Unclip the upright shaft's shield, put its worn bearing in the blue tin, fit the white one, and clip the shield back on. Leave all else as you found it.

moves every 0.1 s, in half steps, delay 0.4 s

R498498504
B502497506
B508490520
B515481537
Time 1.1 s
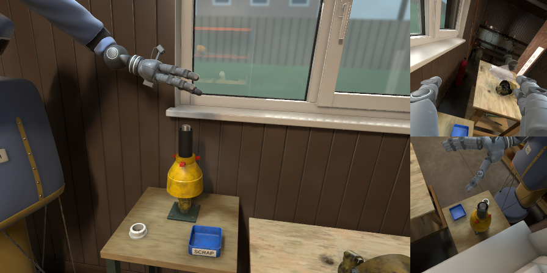C518 R492521445594529483491472404152t500408677i515590678m485590678e375438377

B521474550
B524471557
B524472558
B520475550
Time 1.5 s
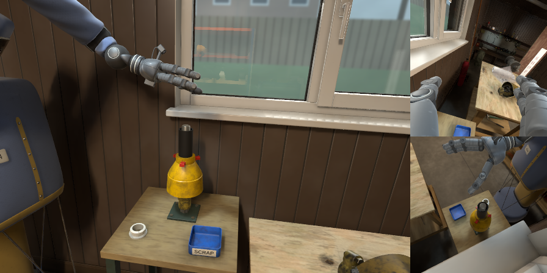C518 R493521450595528487495472404152t500408677i515590678m485590678e378438376

B515481537
B508490519
hold
hold
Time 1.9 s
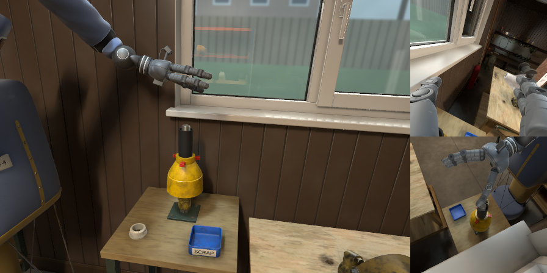C518 R498521465596529503512473405152t500408677i515590678m485590678e396438375

hold
hold
hold
hold
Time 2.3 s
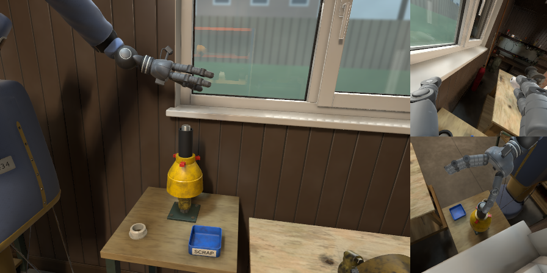C518 R498521471595529508516472405152t500408677i515590678m485590678e402438375

hold
R497498503
hold
hold
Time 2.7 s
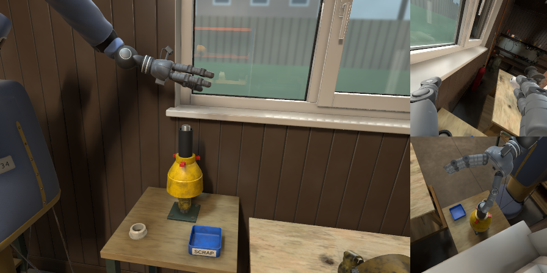C518 R498521470595529508516472405152t500408677i515590678m485590678e403438374

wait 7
Re516510493
Re531518487
Re540524486
R498498504e540526486
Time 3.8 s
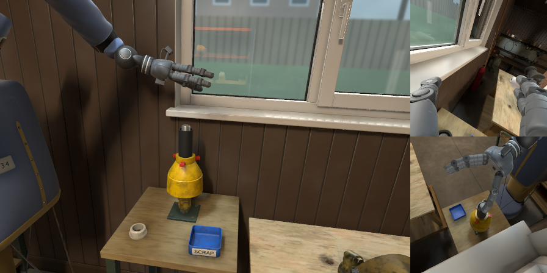C518 R498521470595529508516472405152t500408677i515590678m485590678e403438374

Rt500502500i500498500m500498500e539526488
R498502506499500502500t500511500i500489500m500489500
R500508506497500507500t500512500i500488500m500488500e500500500
R499512508495500511500t500510499i500489499m500489499e490492504
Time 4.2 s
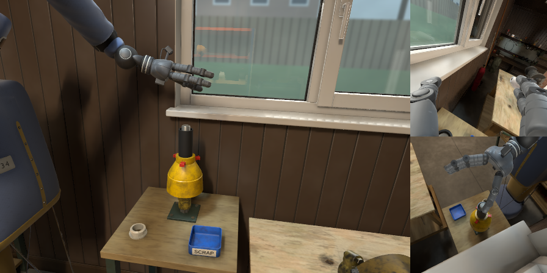C518 R498521470595529508516472405152t500408677i515590678m485590678e408441372

R500514511495500513500t500508499i500490499m500490499e490494504
R502520512493498517500t500506500i500489500m500489500e487492505
R502522512492498519500t500506500i500488500m500488500e497498503
R502520512492498519500t500507500i500488500m500488500e513508501
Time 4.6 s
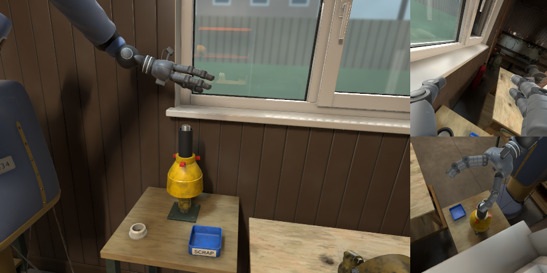C518 R498523471594533508518472406137t500419677i515579679m485579679e412443371

R503524514492498520500t500507500i500488500m500488500
R503524514492498520500t500508500i500488500m500488500
R503524514494498519500t500508500i500488500m500488500
R503522514495498517500t500509500i500488496m500488496
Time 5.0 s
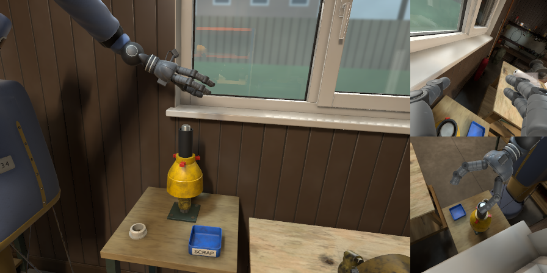C518 R499528473589544506522469407115t500428677i515565678m485565678e409442373

R503522514492498519500t500510500i500488490m500488490
R503522514492496519500t500510500i500487483m500487483
R503522514494496519500t500509500i500488487m500488487
R504522512494498519500t500511493i500489492m500489492
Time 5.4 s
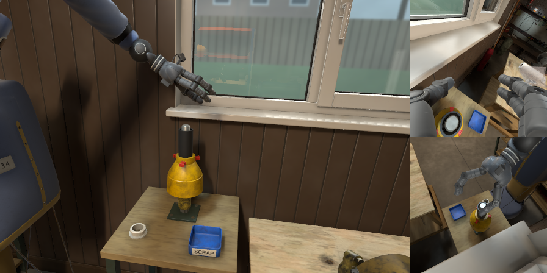C518 R500534475582557505528468409090t500437677i515550678m485550678e413445373

R503522514494498519500t500512489i500490498m500490498
R501522513494496519500t500512485i500494499m500494499
R502524512494496519500t500512488i500495500m500495500
R502524512495496517500t500510493i500496500m500496500
